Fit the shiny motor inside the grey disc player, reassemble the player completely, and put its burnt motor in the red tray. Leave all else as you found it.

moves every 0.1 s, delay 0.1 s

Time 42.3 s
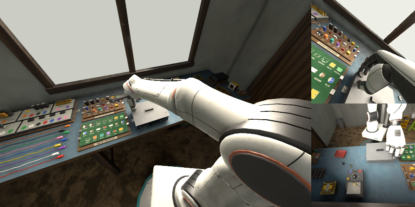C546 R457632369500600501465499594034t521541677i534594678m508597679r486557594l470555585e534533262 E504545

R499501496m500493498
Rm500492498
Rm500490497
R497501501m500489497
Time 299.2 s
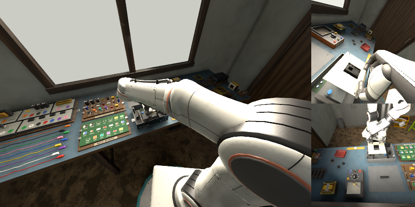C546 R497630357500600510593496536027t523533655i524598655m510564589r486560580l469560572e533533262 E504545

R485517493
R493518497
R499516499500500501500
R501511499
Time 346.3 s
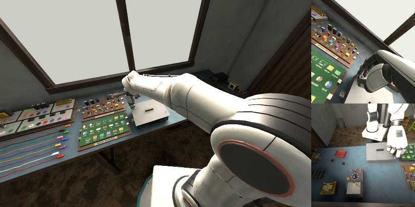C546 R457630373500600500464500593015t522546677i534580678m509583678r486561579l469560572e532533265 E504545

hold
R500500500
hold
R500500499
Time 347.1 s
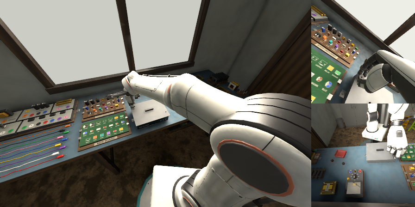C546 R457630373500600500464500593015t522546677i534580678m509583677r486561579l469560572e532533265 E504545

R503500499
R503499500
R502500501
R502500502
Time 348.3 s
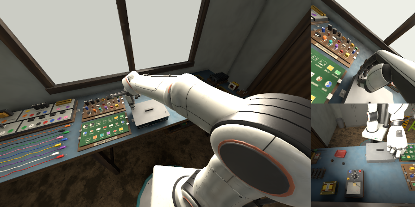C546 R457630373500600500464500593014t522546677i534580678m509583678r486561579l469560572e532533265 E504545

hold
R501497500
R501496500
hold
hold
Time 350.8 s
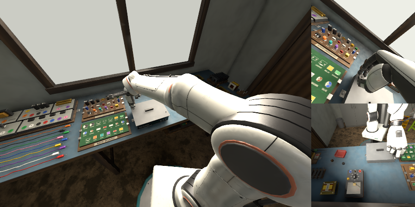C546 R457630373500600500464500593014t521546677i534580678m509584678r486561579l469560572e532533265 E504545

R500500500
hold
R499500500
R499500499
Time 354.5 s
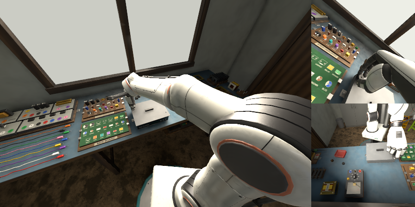C546 R457631373501600501464500593016t523544677i534581678m508582677r486561579l469560572e532533265 E504545

Rt499498500i500503500m500504500
Rt499495499i500509500m500506500r500498505l501497503
Rm500506501l500498504
Rt499499500r500496506l501497508
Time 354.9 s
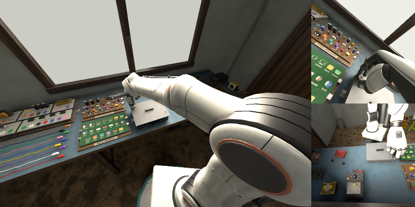C546 R457631373501600501464500593024t522541677i534586678m508587677r486560580l469559573e532533265 E504545

Rt499502500m501502501r500498507l500499505
R504499502r500499506
R508500506r500501505l501500502
R501500507r500500503l501500502
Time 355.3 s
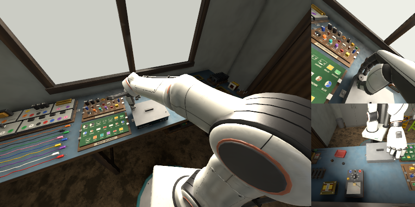C546 R458631373501600501464500593029t521541676i534591678m509591678r486557589l469556580e532533265 E504545

R483500504r500500503l501500502
R476499496t501503500l500500502
R483499487t505508499l500500502
R497500483t504509499
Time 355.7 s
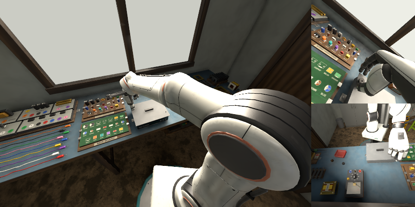C546 R453632374501600500464500593035t519535677i534591678m509591678r486557593l469556583e529533268 E504545

R510499483500500501500t501503500l501499501
R522498492t499500500l501499501
R531499504t499498500
R530501513m499494498
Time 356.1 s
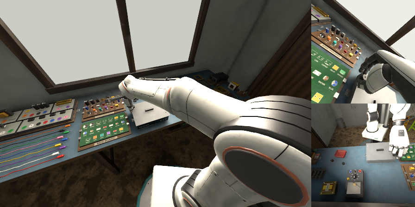C546 R456631369500600501464499593030t522543677i534591678m510597680r486557594l470555584e533533263 E504545

R520500518
R505501518i498494499
R491499515i499498500
R480499507m500501500
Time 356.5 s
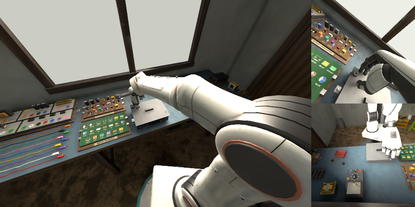C546 R463632376500600500464500593029t521541676i534591678m509591678r486557594l470555585e533533265 E504545

R471499495i500501500
R472499485
R480499479t513506500
R494499481t513511499
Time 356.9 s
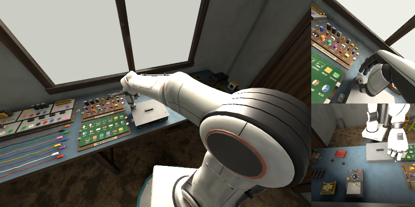C546 R453632375501600500464500593038t513532677i533591678m509592678r486557594l470555585e529534268 E504545

R510500484t503504500
R522499492t499500500
R532499504
R530500513t498499500m499494498
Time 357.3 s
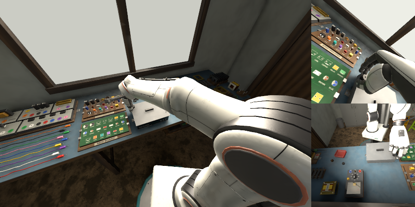C546 R456631369500600501464499593031t523542677i533592678m510597679r486557594l470555585e533533263 E504545

R520500518m500495498
R505500518i499494499m500499500
R491499516
R481499507i500499500
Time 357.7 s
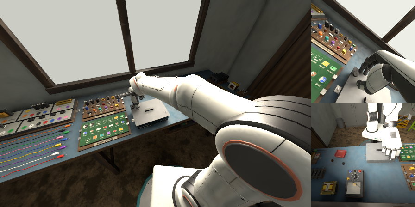C546 R463632376500600500464500593029t521541677i534592678m509591677r486557594l470555585e533533265 E504545

R471499495i500501500
R472499485
R480499479t513506500
R494499481t513511499
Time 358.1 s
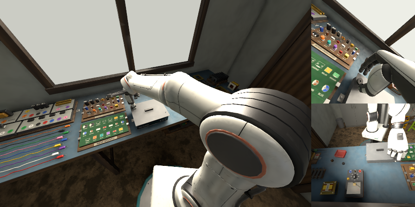C546 R454632375501600500464501593038t512532677i533591678m509592678r486557594l470555585e529534268 E504545

R510500484t503504500
R522499492t499500500
R531499504
R530500513t498499500
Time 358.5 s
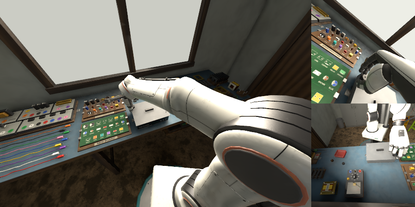C546 R456631369500600501464499593031t523542677i534592678m510597679r486557594l470555585e533533263 E504545

R520500518m500495499
R505501518i499494499m500499500
R491499515i500498500
R481499507m500501500
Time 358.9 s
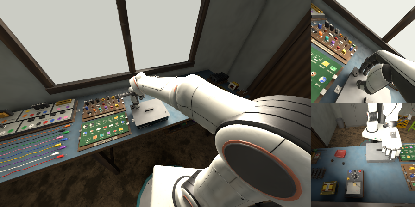C546 R463632376500600500464500593029t521541677i534592678m509591678r486557594l470555585e533533265 E504545

R471499495
R472499485
R480499480t512507500
R495498481t511511499
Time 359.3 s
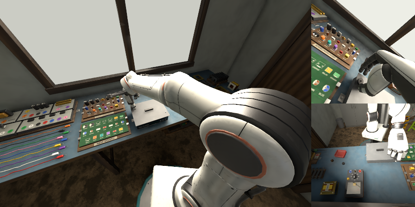C546 R453632375501600500464501593037t514533677i534591678m509592678r486557594l470555585e529534268 E504545

R510499484t503504499
R522499492t499500500
R531499504
R530500508m499494498
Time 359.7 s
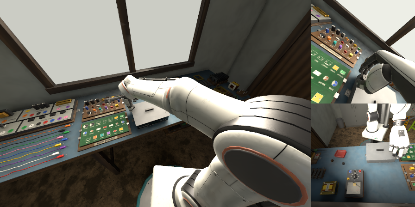C546 R456631369500600501464499593030t523543676i534591678m510597679r486557594l470555585e533533263 E504545

R517500505t499499500
Ri498493498m500499500
R502501498i498492498
Ri498491498
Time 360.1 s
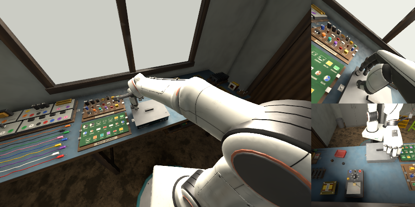C546 R463631371500600501464499593031t521541677i535597679m509591678r486557594l470555585e535532262 E504545

R503501500i499490498
R504501508i499489498
R504500515i499489497
R496500516
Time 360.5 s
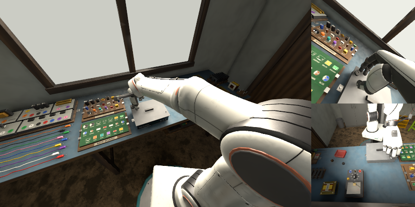C546 R463632373500600501464499593029t521541677i534591678m509591678r486557594l470555585e534533263 E504545

R485499511i500503501
R474499500i501506502
R470499489
R476499481t508504500
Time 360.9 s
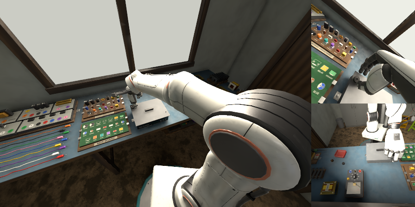C546 R458632377501600500464500593031t514538677i533589678m509591678r486557594l470555585e530533268 E504545

R488499480t513511499
R505499483
R518499488t500501500
R528499499
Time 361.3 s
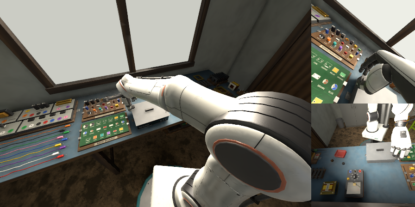C546 R453632370501600501464500593028t523542676i534591678m509591678r486557594l470555585e531533265 E504545

R533500509
R525501516m499493498
R512501519i498495499m500498499
R496500517i499496499m500500499
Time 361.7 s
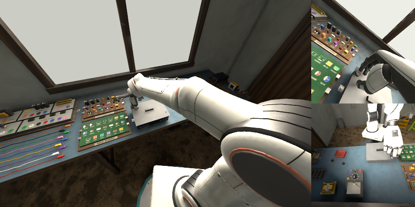C546 R463631373500600501464499593030t522542677i535594679m509591678r486557594l470555585e534533263 E504545

R485499512i500499500m500501500
R475499500
R470499488i500501500
R476499481
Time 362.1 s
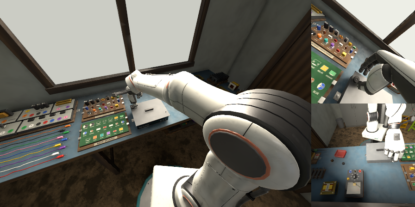C546 R458632377501600500464500593032t514538677i534591678m509591678r486557594l470555585e530533268 E504545

R488500481t513510499
R505500483t505506499
R518499487t500501500
R528498499t498499500
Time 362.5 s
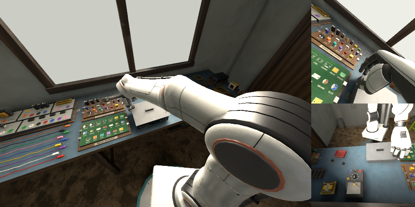C546 R453632370501600501464500593028t524542676i534592678m509592678r486557594l470555585e531533265 E504545

R533500510
R524500517m500493498
R512501519i499495499m500498499
R496500517i499496499
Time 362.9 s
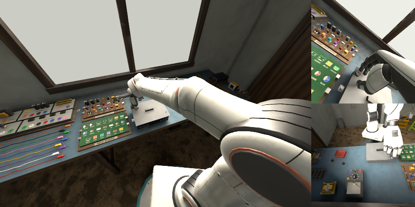C546 R463631373500600501464499593030t522541676i534594678m509592678r486557594l470555585e534533263 E504545

R485499511i500499500m500501500
R475499499
R470499488
R476500481t508504500
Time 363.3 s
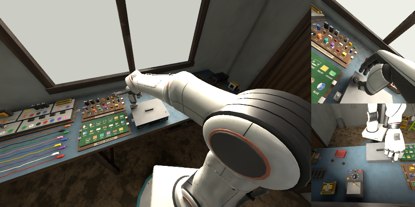C546 R458632377501600500464500593032t514538676i534591678m509591677r486557594l470555585e530533268 E504545

R488500480t513510500
R505500483
R518499488t500501500
R529498500t498499500
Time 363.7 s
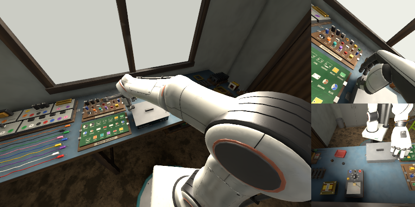C546 R452632370501600501464500593028t523542677i534591678m509592677r486557594l470555585e531533265 E504545

R533500510
R524501516m499494499
R512501518m500498500
R496500517i499497499
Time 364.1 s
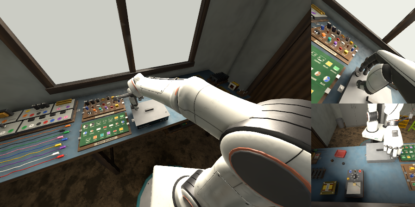C546 R463631373500600501464499593030t521541677i534594679m509592678r486557594l470555585e534533263 E504545

R485499512m500501500
R475499499
R470499488i500501500
R477499481t509503500
